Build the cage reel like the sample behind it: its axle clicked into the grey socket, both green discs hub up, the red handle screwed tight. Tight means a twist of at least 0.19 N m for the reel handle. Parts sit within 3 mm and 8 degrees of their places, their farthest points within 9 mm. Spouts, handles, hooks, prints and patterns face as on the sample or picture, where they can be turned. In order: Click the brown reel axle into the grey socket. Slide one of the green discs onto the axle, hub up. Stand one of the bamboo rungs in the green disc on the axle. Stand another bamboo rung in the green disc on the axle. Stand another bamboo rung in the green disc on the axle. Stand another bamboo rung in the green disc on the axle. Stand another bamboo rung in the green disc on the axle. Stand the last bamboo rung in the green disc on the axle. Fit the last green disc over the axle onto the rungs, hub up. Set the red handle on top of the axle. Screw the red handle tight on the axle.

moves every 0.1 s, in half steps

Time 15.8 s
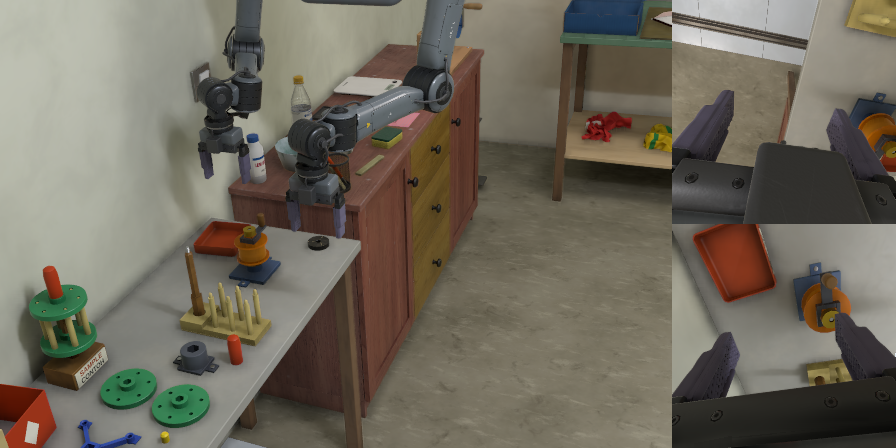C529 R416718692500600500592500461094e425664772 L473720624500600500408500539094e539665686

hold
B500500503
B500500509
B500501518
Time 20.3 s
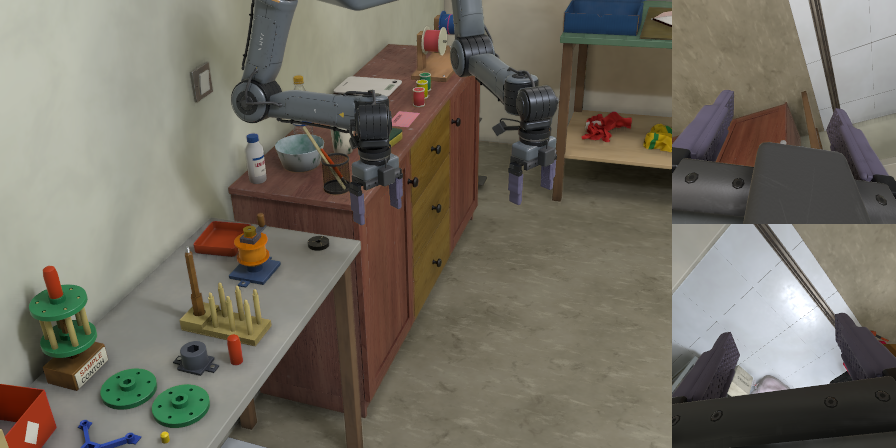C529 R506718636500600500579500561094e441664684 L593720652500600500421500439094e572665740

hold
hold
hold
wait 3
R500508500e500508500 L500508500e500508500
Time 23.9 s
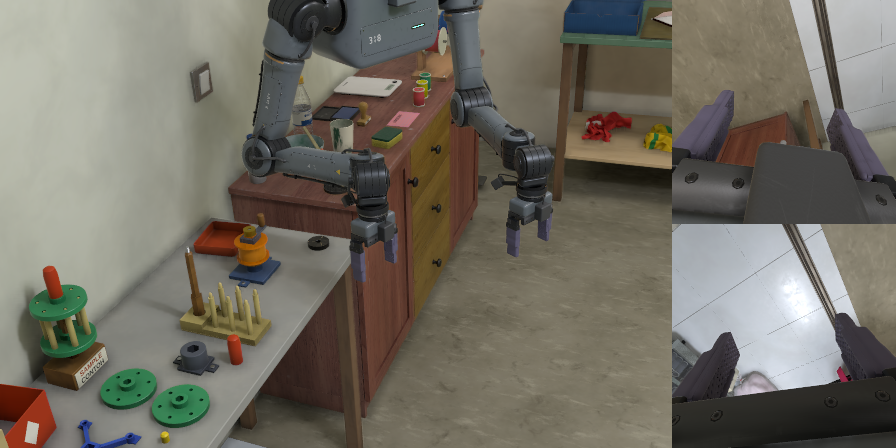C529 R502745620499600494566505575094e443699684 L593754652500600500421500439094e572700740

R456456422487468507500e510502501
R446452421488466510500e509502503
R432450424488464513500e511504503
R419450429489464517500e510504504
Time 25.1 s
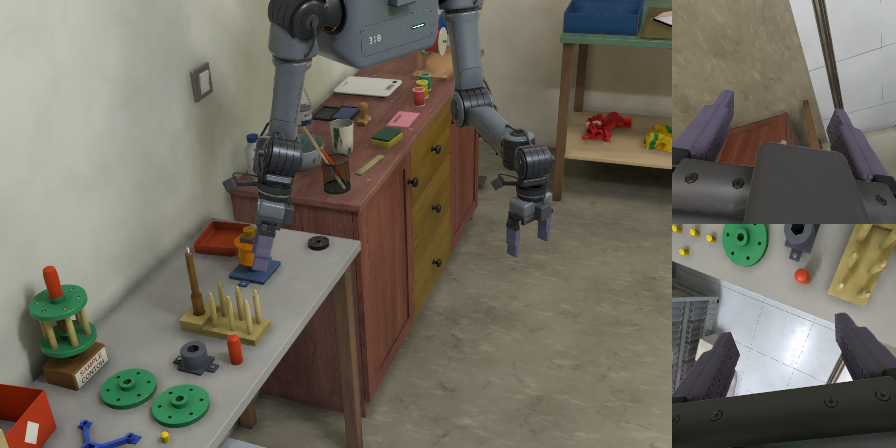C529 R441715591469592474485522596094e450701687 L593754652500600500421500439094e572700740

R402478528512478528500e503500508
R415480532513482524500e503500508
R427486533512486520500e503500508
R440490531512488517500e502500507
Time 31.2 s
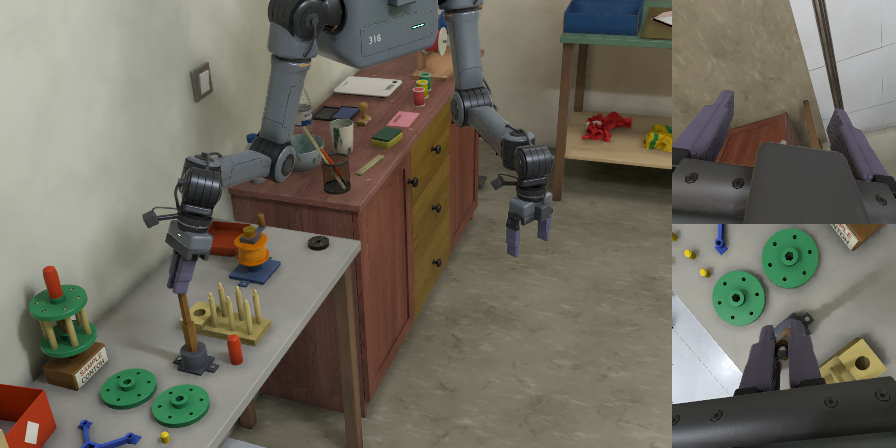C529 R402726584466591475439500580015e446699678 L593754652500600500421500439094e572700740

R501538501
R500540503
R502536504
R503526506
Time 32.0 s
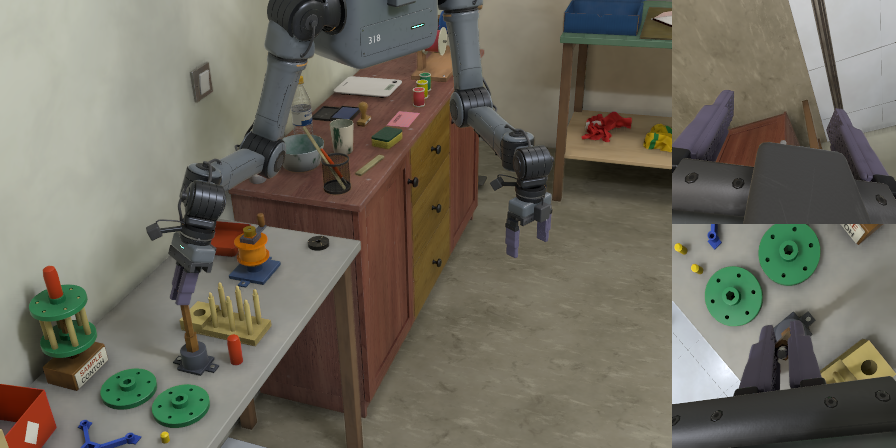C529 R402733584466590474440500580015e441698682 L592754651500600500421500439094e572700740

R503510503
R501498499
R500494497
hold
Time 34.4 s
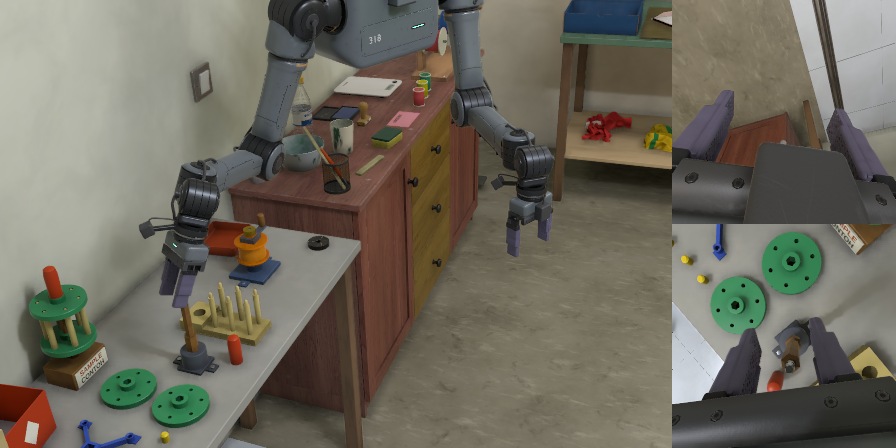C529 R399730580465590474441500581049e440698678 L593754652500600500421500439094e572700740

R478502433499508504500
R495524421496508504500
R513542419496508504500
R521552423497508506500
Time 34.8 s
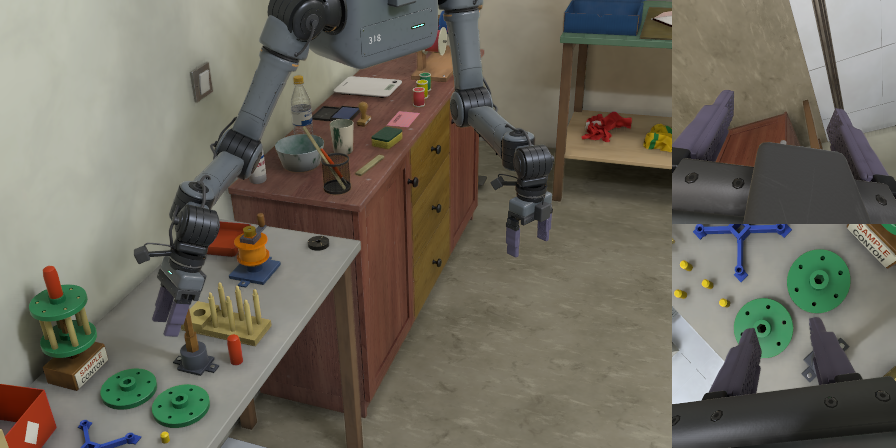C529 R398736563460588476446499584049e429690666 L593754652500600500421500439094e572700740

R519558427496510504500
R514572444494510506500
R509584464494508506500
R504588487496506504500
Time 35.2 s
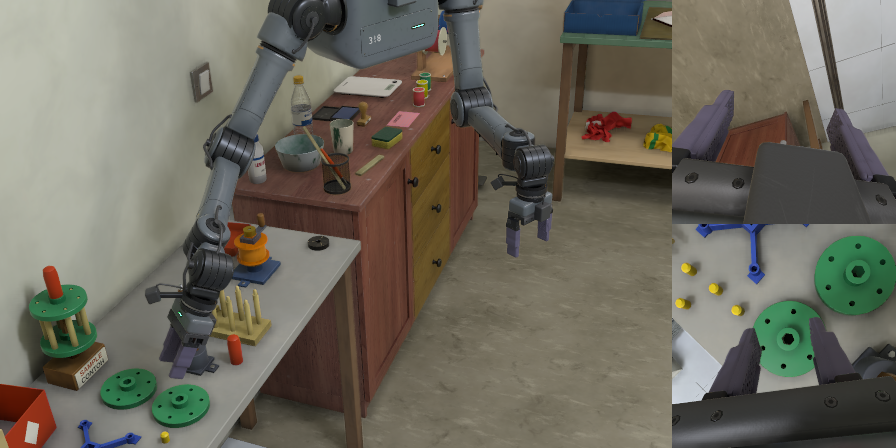C529 R400750552455586476452499588049e426683653 L593754651500600500421500439094e572700740

R501582499497504503500
R501564501499502501500
R503540500
R501520499
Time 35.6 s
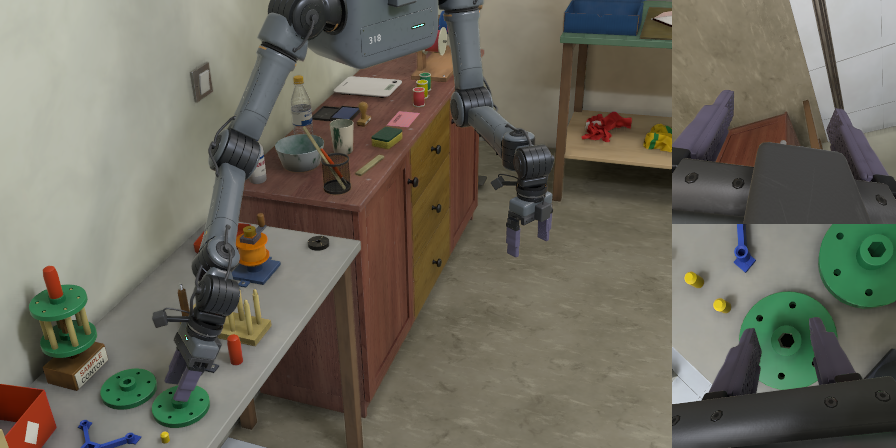C529 R400764552453585476454499589049e430682648 L593754652500600500421500439094e572700740

hold
hold
hold
R503512500
R501524499497500500500
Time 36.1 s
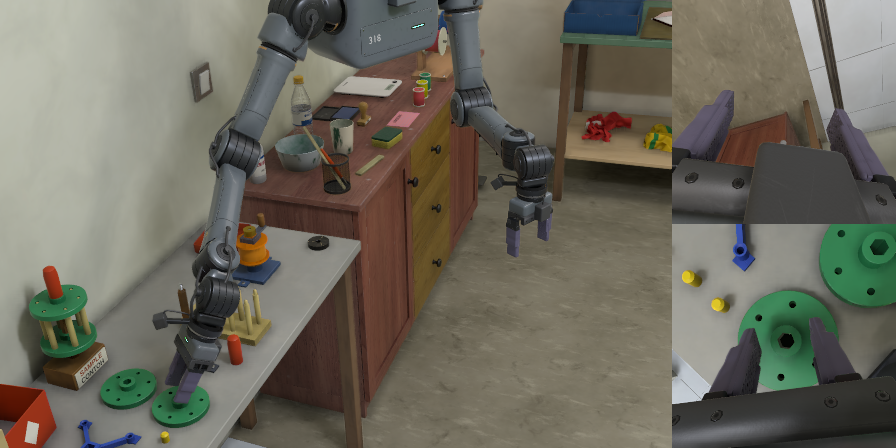C529 R400766552453585476454499589049e430682648 L593754652500600500421500439094e572700740

R501524499
R500520500
R500512500
hold
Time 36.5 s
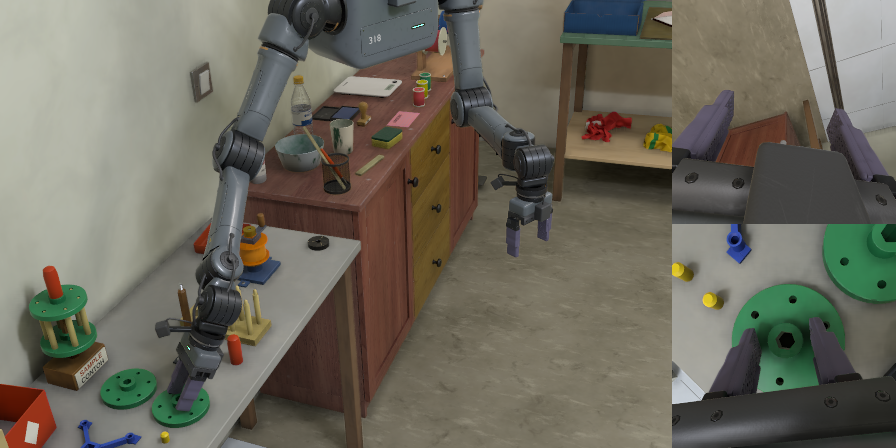C529 R401770552453585475454501589049e432682646 L593754652500600500421500439094e572700740

hold
R499500501500500500460
R500500500500500500460
R500500500500500500460
Re507504501
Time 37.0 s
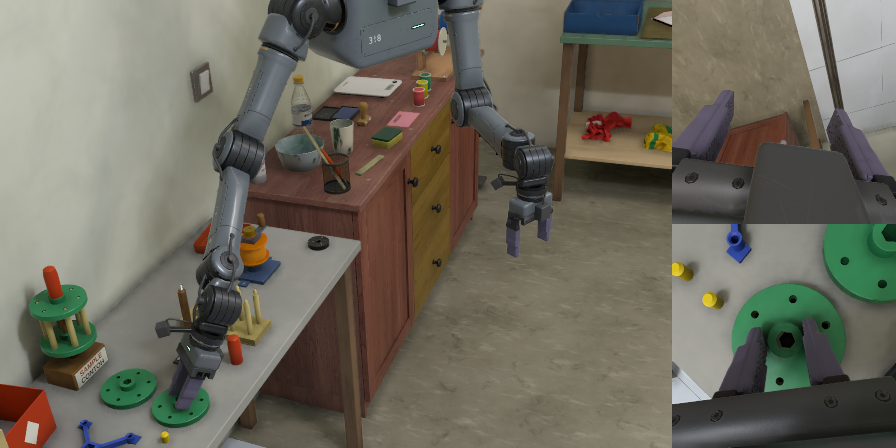C529 R401770552453585475454501589033e432682646 L593754652500600500421500439094e572700740

R500500500500500500463
hold
R500500500
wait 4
R500480500
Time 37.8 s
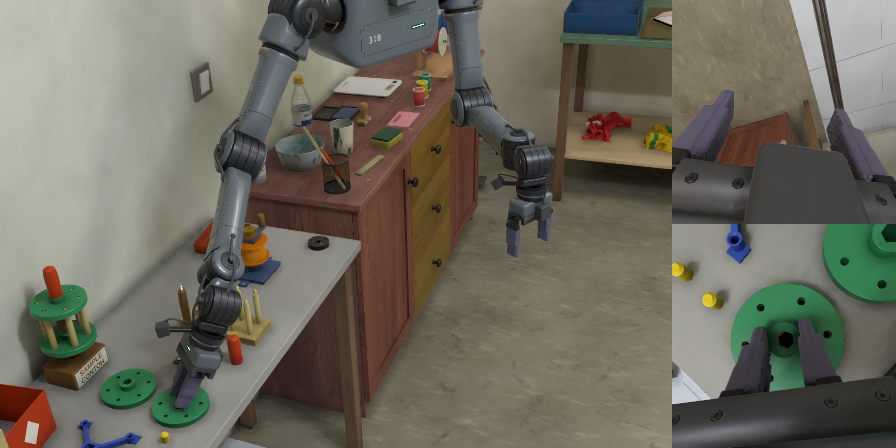C529 R401770552453585475454501589030e433683646 L593754652500600500421500439094e572699740

R501456501500498500500
R503430506500496500500
R504408510500494500500
R503398514500492500500
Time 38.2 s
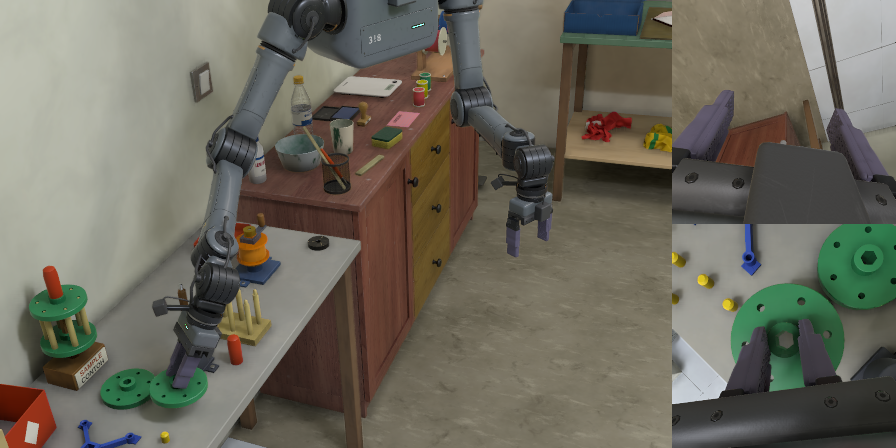C529 R401755553454585473451501587030e426684654 L593754652500600500421500439094e572699740

R502396516500492500500
R503394517500492500500
R505394518501494499500
R505396521500494500500
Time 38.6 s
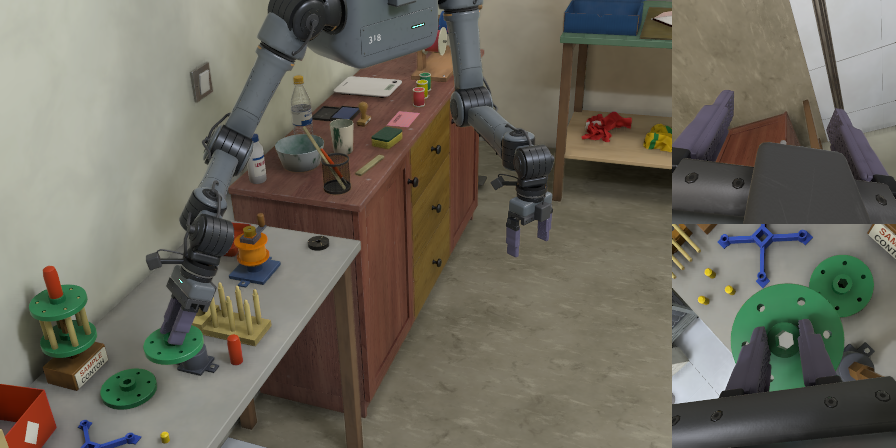C529 R402735556455585471447501584030e425686662 L593754652500600500421500439094e572699740

R505402530500492500500
R504424556500492500500
R503450581500492500500
R502478596501492501500
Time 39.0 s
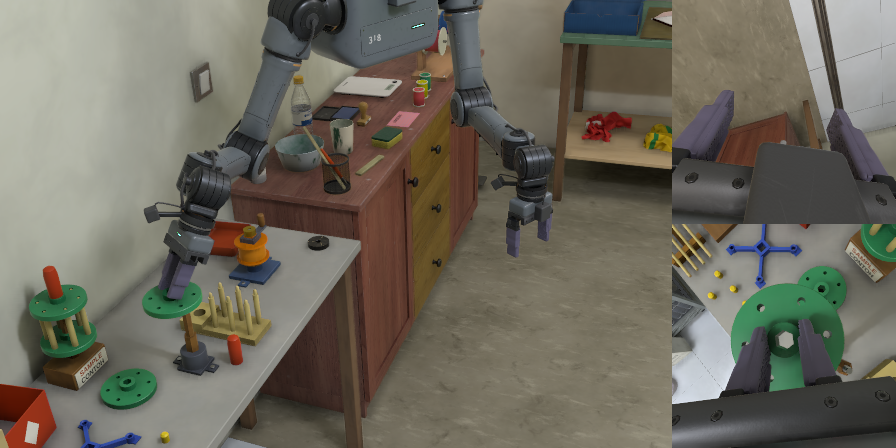C529 R403715569458584467441502581030e434693671 L593754651500600500421500439094e572699740

R502496593501492501500
R502508568
R501514540500496500500
R500508517
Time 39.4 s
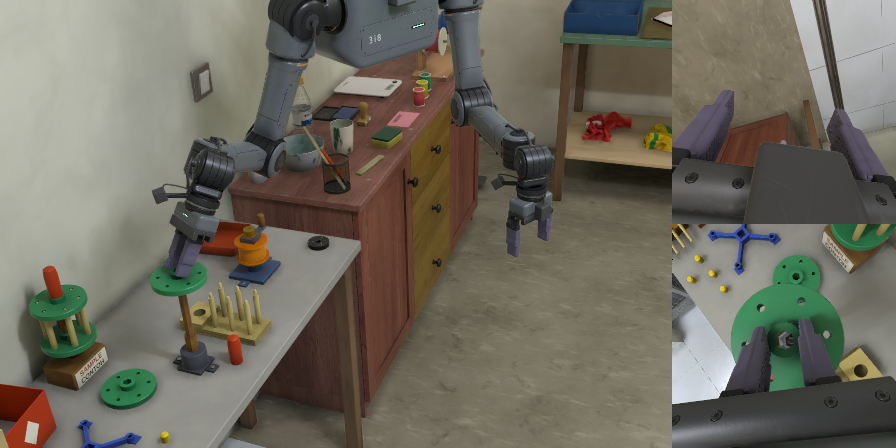C529 R403715584458584466437501578030e441698684 L593754652500600500421500439094e572699740

hold
R501500499
hold
R500502500
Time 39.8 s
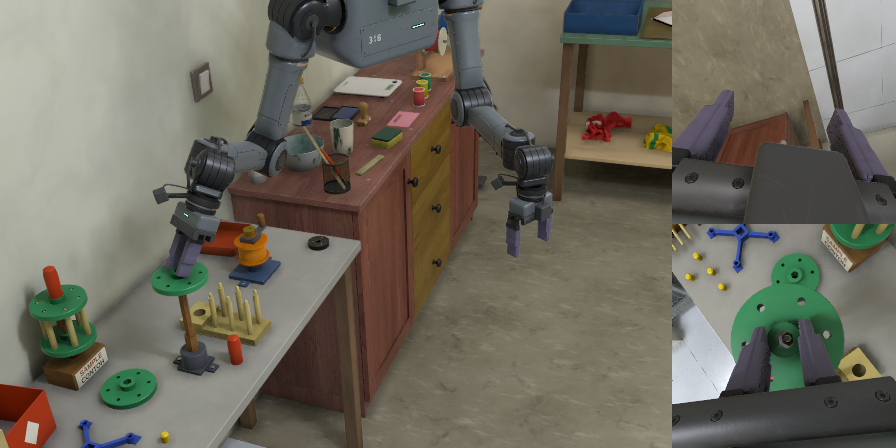C529 R403716585459584466437501578030e441698685 L593754652500600500421500439094e572699740

R499512499501500499500
R498522496503500500500
R498526496
R499526499
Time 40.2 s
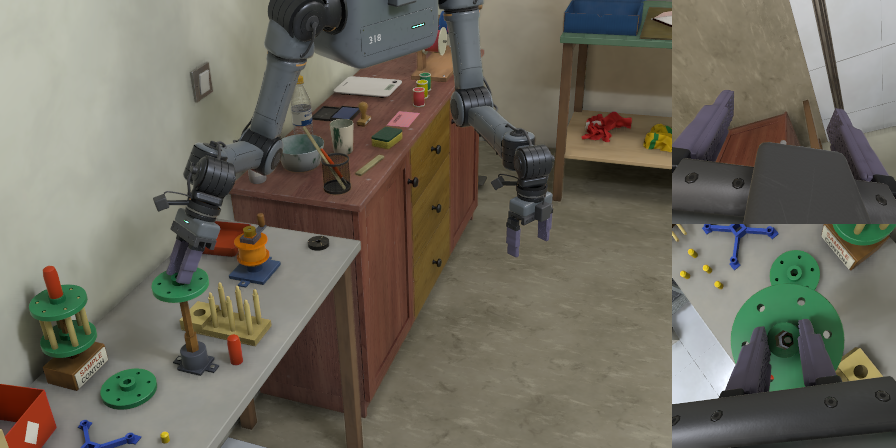C529 R403720584458585467437500578030e437697686 L593754652500600500421500439094e572699740

R501526501
R501524501e483494517
R501536499e472490521
R501550499e465484519
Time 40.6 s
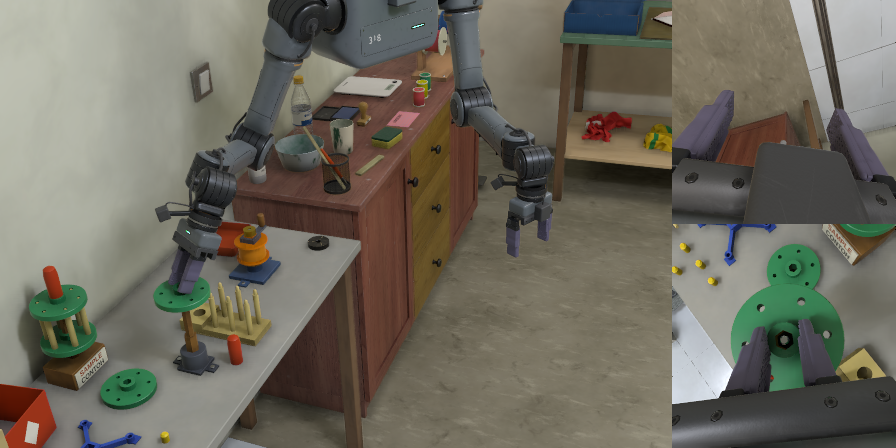C529 R403727585458585467437500578030e432695689 L593754652500600500421500439094e572700740

R500556500
R501556499
R501556499
R501556499
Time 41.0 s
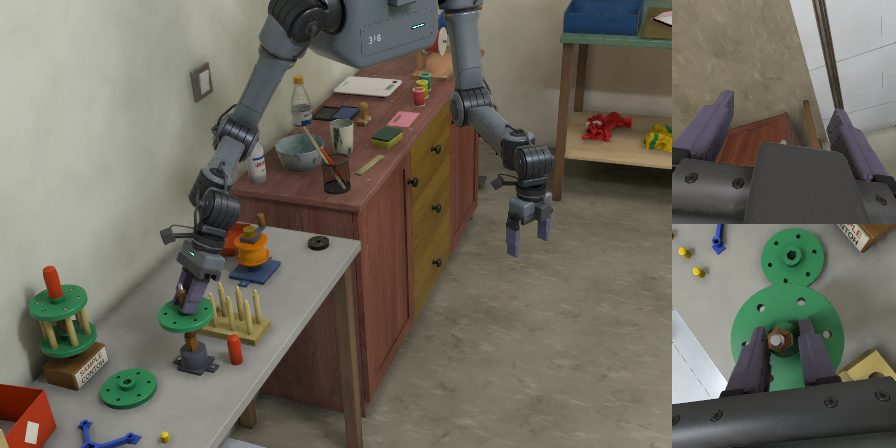C529 R403739585458585467437500578030e424690692 L593754652500600500421500439094e572700740

R501552499
R501544499
R501532501
R501522501
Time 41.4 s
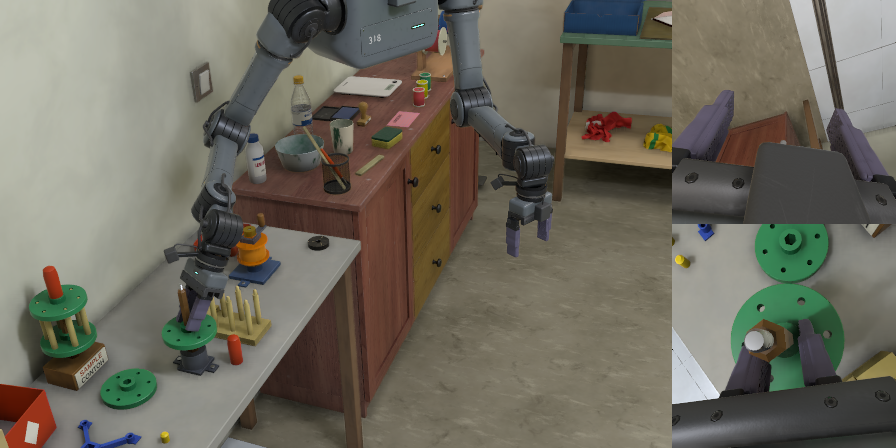C529 R403749585459585467437500578030e419687691 L593754652500600500421500439094e572700740

R501510501
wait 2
R501506501
R503504500500500500513
R503502500
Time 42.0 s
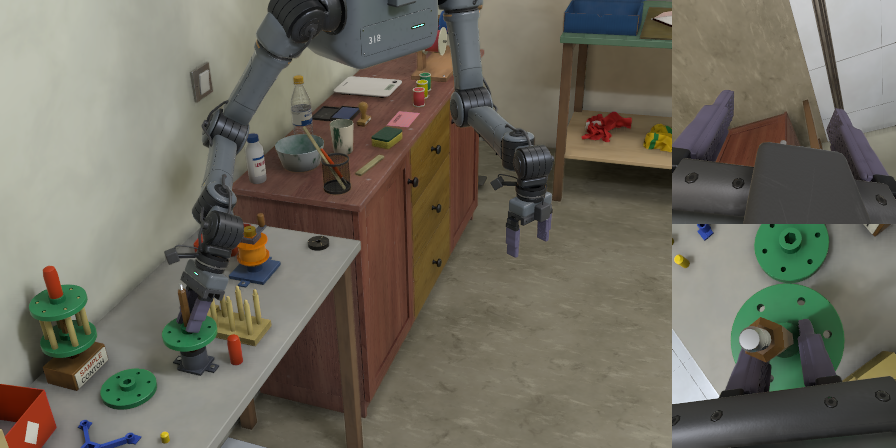C529 R403750585458584466437500578030e419687691 L593754652500600500421500439094e572700740

hold
hold
R500500503
R509486508
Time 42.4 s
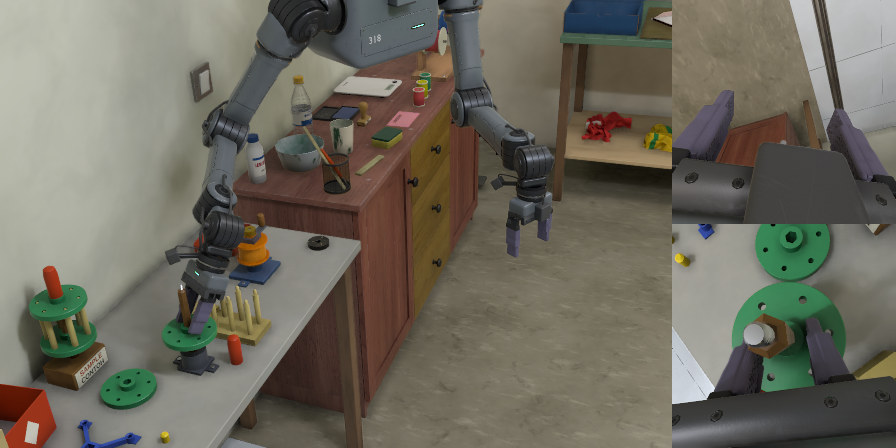C529 R404749585458585466437500578043e419687691 L593754652500600500421500439094e572700740

R519468518501500499481
R533458532504500493500
R545462546510502487500
R544482555515502481500
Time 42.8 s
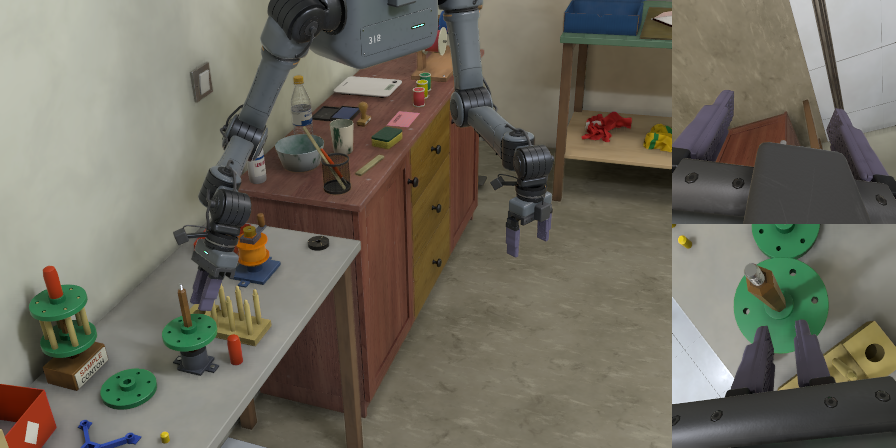C529 R411741593464589471438501578024e429693697 L593754652500600500421500439094e572700740

R540504560521502475500
R540516560523504473500
R541518556522502474500
R531514543516502480500
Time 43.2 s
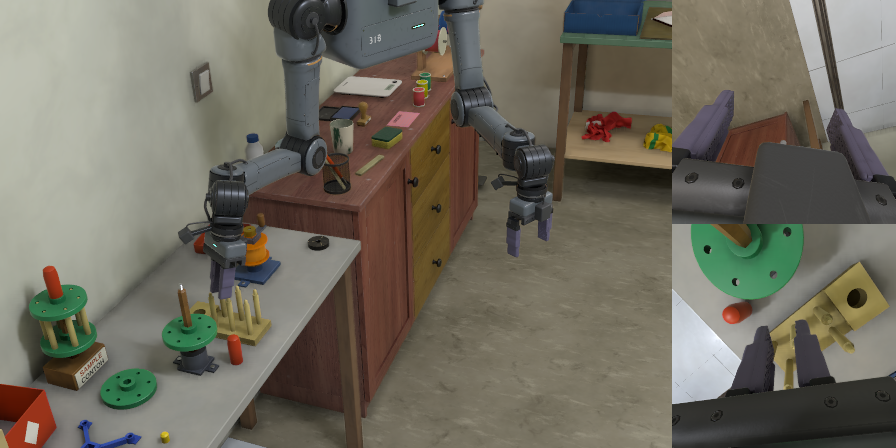C529 R419744604480597484439501579024e463703691 L593754652500600500421500439094e572700740

R519508529512502487500
R509504517
R503502506501500499500
hold
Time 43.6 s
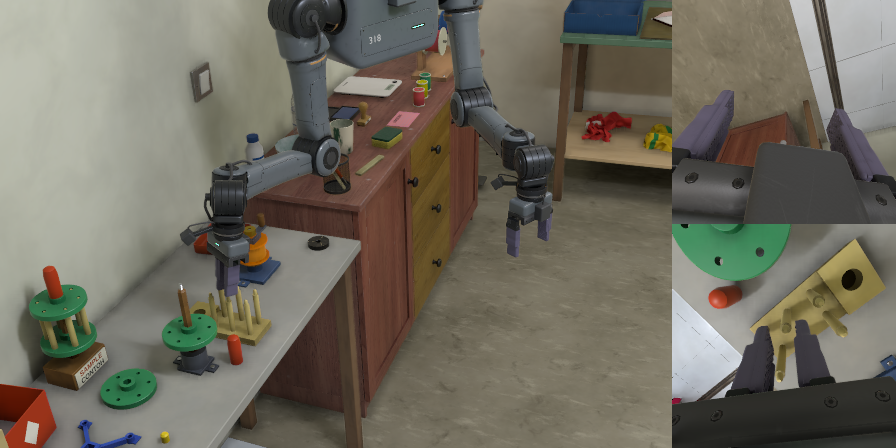C529 R422745609486598489439500580024e471703688 L593754652500600500421500439094e572700740

hold
R499514499
R499530499
R497540500
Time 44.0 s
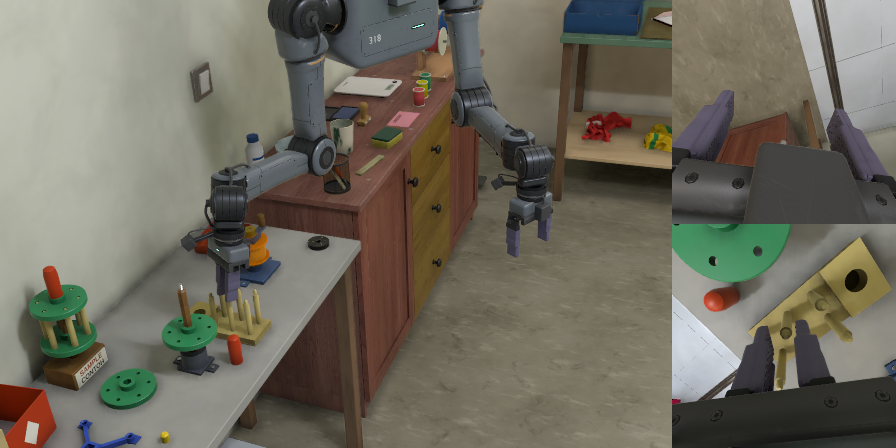C529 R421748608486598489440500580024e469703690 L593754652500600500421500439094e572700740

R497542500
R500538500
R500528500
R500514500501500499500
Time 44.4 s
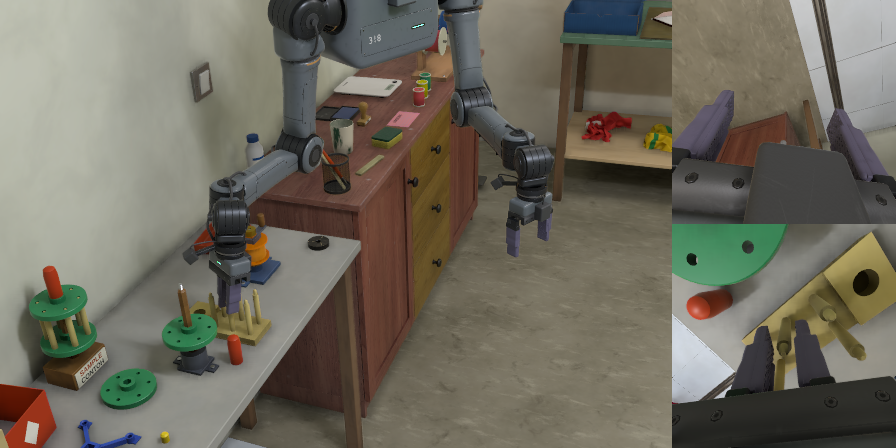C529 R421756608486598489440500580024e461703694 L593754652500600500421500439094e572700740

hold
R501500499
R501500501500500500476
hold
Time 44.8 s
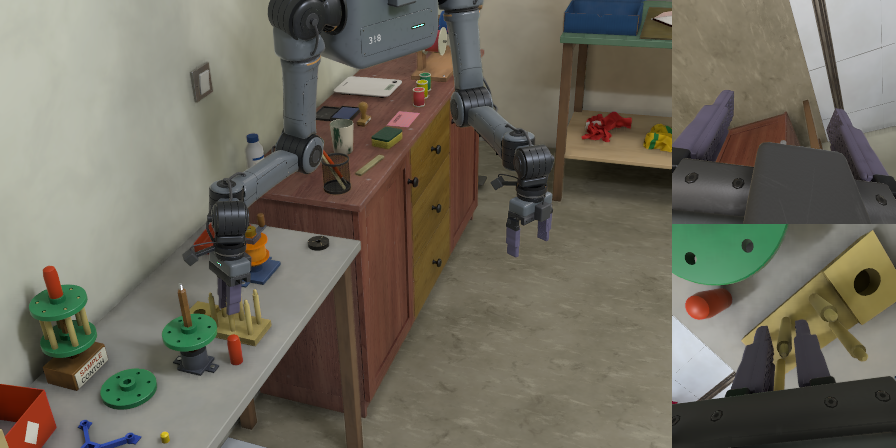C529 R421757609487599490440500580024e461703694 L593754652500600500421500439094e572700740

R500500500
hold
hold
hold
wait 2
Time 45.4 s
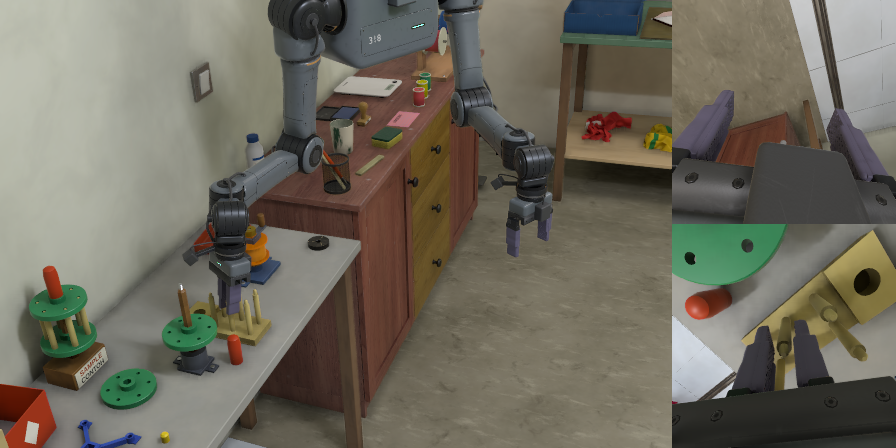C529 R421757609487599490439500580015e461703694 L593754652500600500421500439094e572700740

hold
hold
R500496500
R500478500
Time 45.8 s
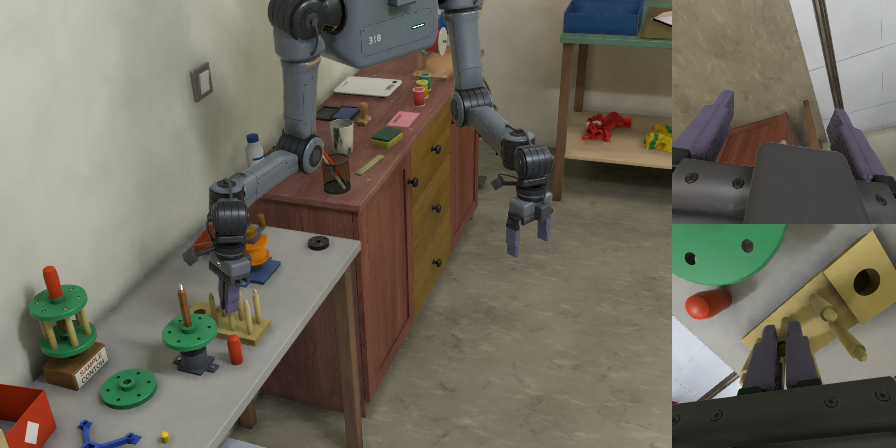C529 R421756609487599490439500580011e462703693 L593754652500600500421500439094e572700740

R501454499
R500428494e556502465
R497408489e558498448
R491408469e532494426
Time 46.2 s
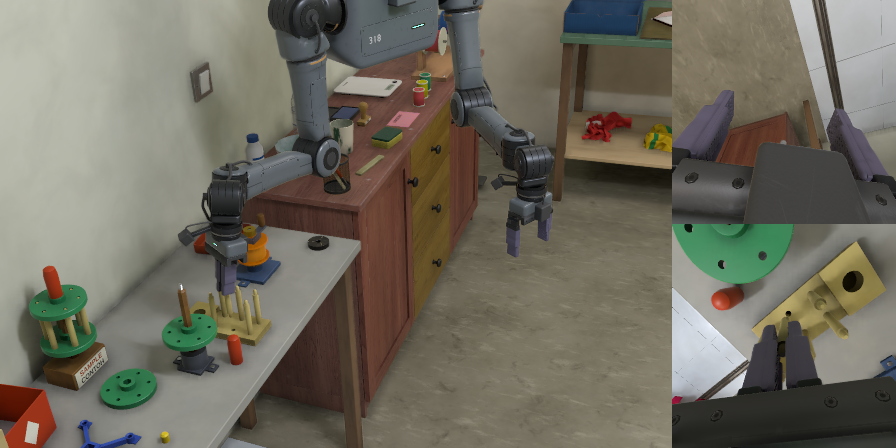C529 R421744608487599490439500580011e473703685 L593754652500600500421500439094e572700740

R483420442e496492414
R475448416e461490416
R472476402e437486424
R468492398e429478430
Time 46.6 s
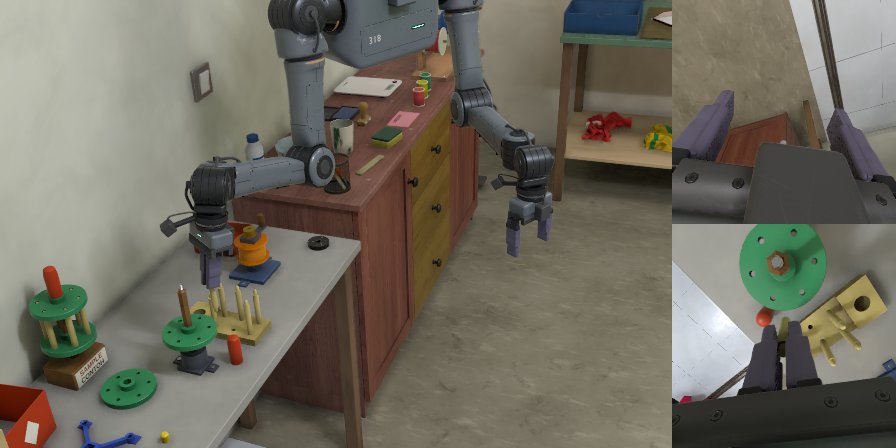C529 R416730590487599491439500580011e466700667 L593754652500600500421500439094e572700740

R464498402
R442500431
R426504465
R439516489
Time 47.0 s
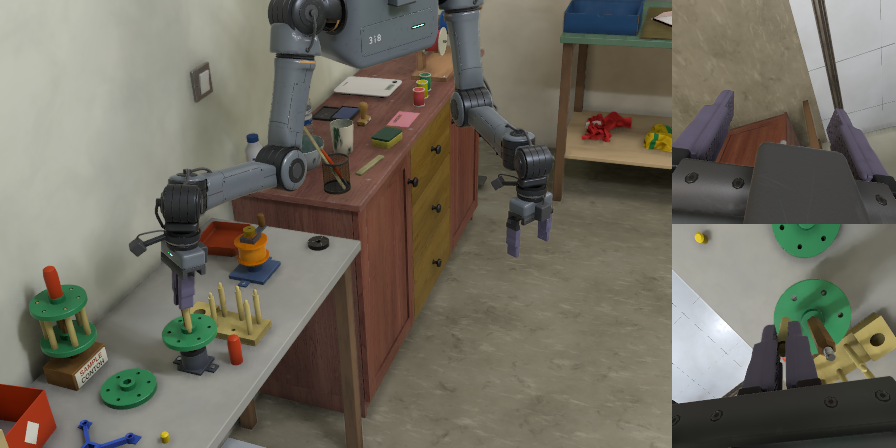C529 R404729575487599491440500580011e452694655 L593754651500600500421500439094e572700740

R466526501
R489520503499500501500
hold
R500500500
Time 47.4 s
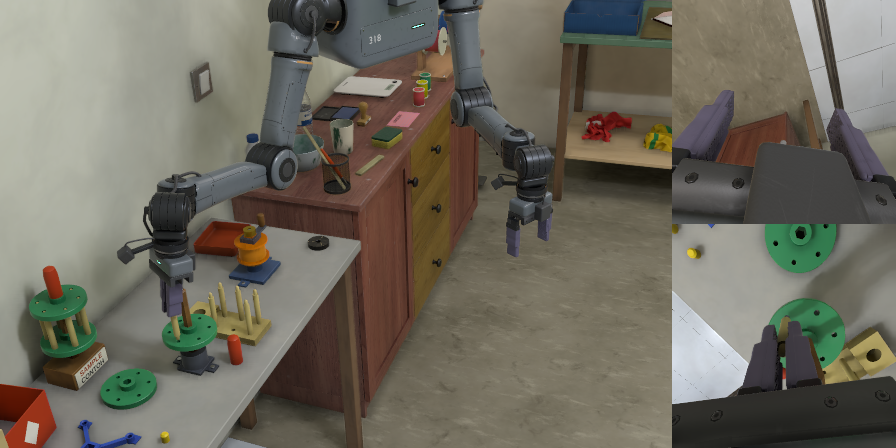C529 R400733575486599490439500580011e448694656 L593754652500600500421500439094e572700740

hold
R500502500
R500508500501500499500
R497512500504500498500
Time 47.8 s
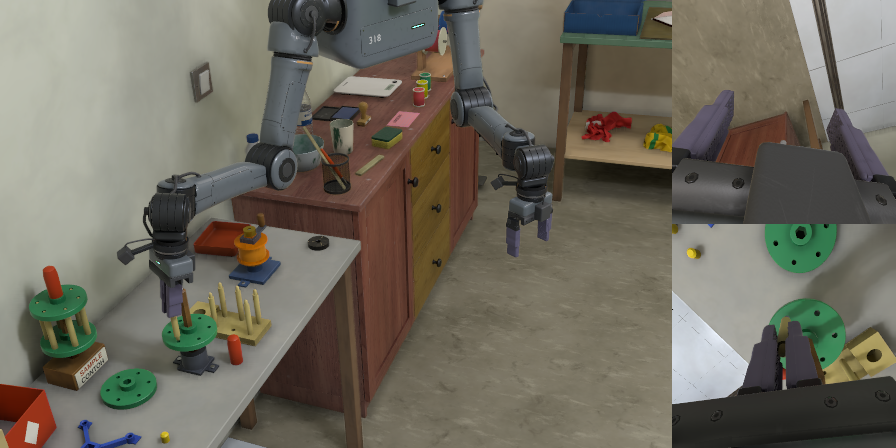C529 R400733575487599490439500580011e448694656 L593754652500600500421500439094e572700740

R497514500
R500516500
R501520501
R502524504
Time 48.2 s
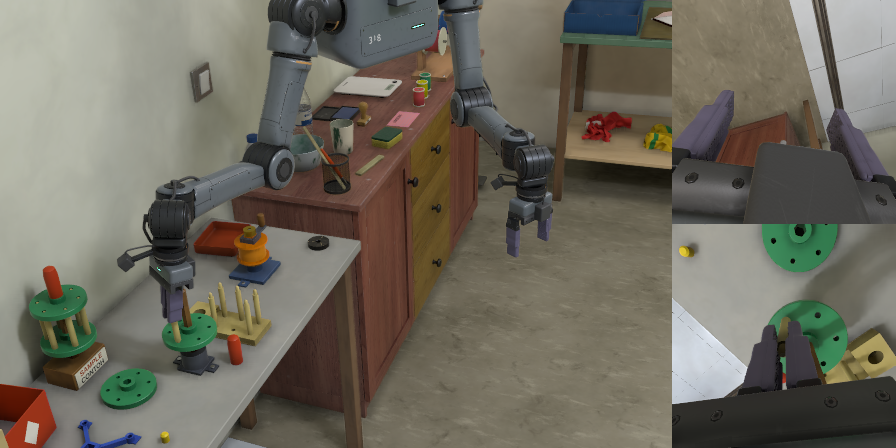C529 R399737575487599492440499580011e446694656 L593754652500600500421500439094e572700740

R504524507
R507528510
hold
hold
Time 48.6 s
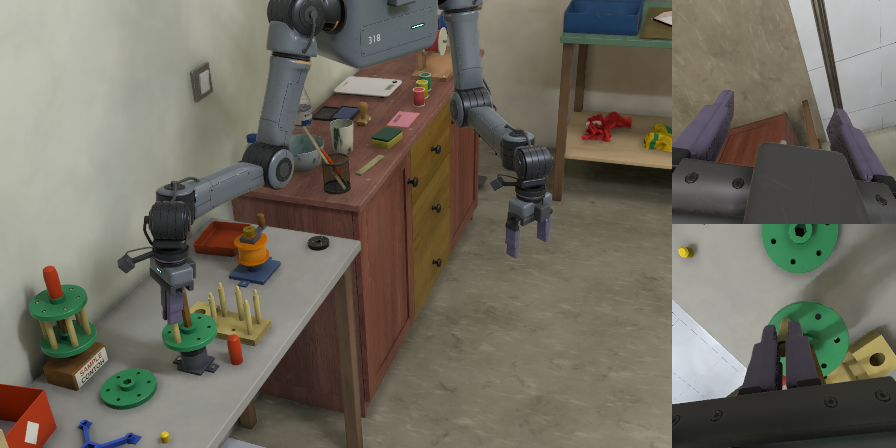C529 R399738575487599491440499580011e446694657 L592754651500600500421500439094e572699740

hold
R509534511
R510536512
R512538514
hold
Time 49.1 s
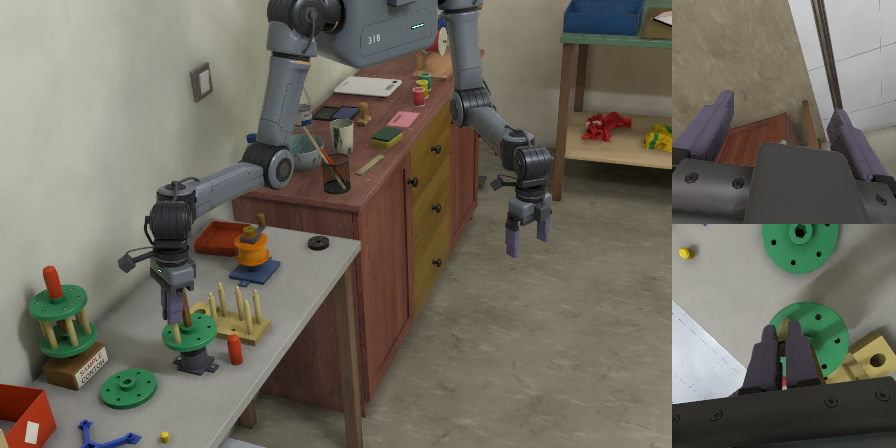C529 R399738575486599491440499580011e446694658 L592754651500600500421500439094e572699740

hold
R504520507501500499500
R500504503500500500513
R500502500
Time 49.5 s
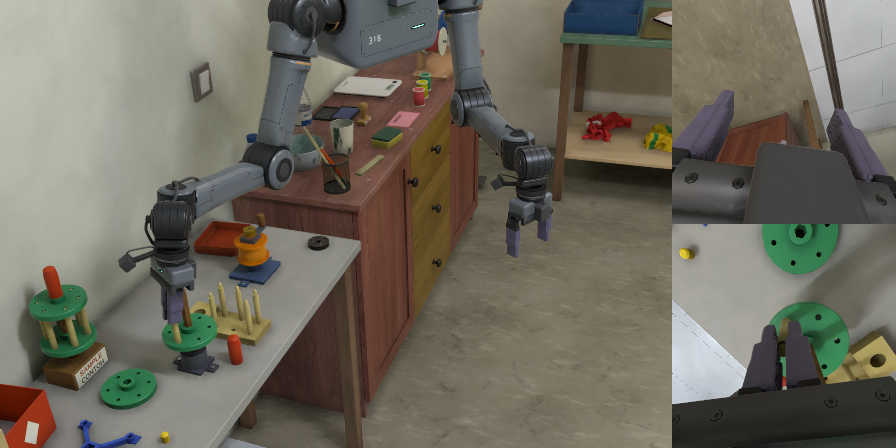C529 R399738575486599490440499580011e446694658 L593754651500600500421500439094e572700740

R499500499
hold
R499496499
R500480500
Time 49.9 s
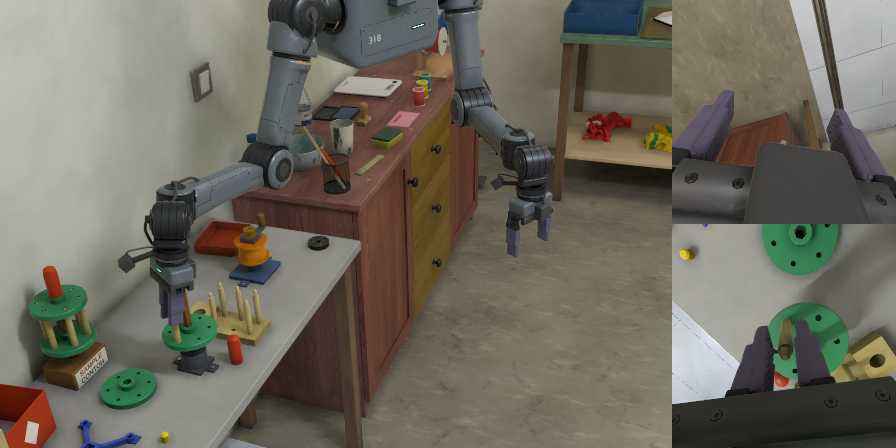C529 R399737575486599491440499580024e446694657 L593754652500600500421500439094e572700740

R501456501
R502430504
R503418514
R514436546
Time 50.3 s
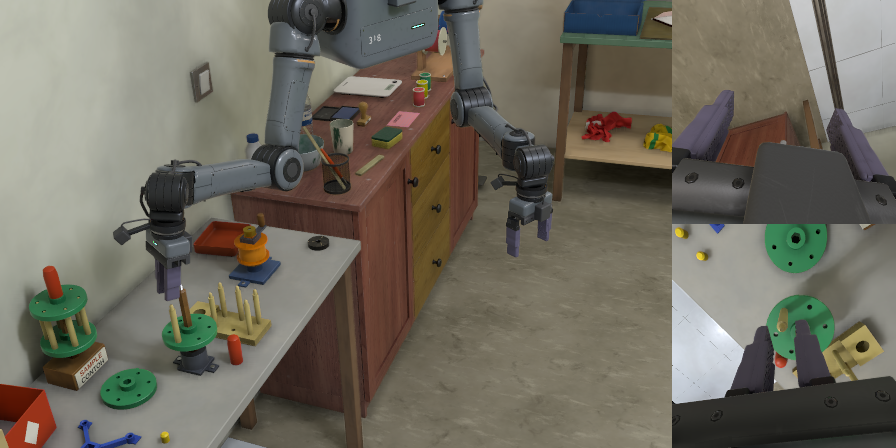C529 R400721578486598490440500580024e451693652 L593754651500600500421500439094e572700740

R526468580
R532508594
R531536593500500500500
R525560581
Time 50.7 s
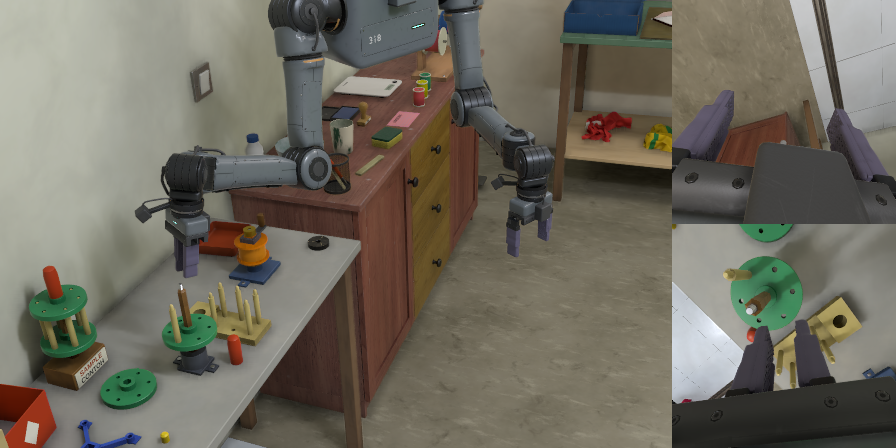C529 R405723595486598489440500580024e466699661 L593754652500600500421500439094e572700740

R520576569
R519580562
R517574555
R514560543
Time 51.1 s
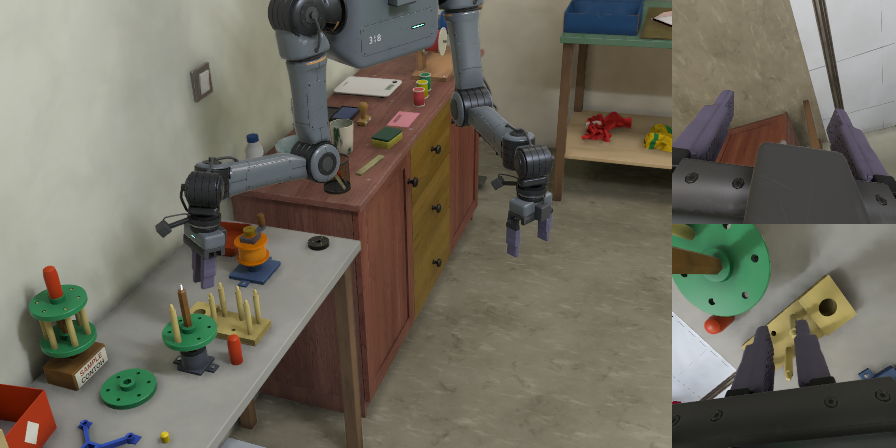C529 R410741610486598490440499580024e471702679 L593754652500600500421500439094e572700740

R509540528499498499500
R505518513
R501504501500500500500
hold
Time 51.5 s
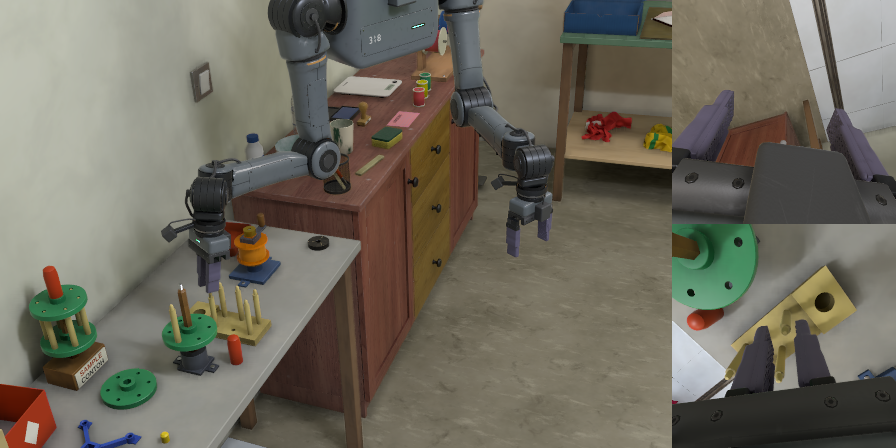C529 R411745613486598489439500579024e471703685 L593754652500600500421500439094e572700740

hold
R499516501
R500532500
R500540500
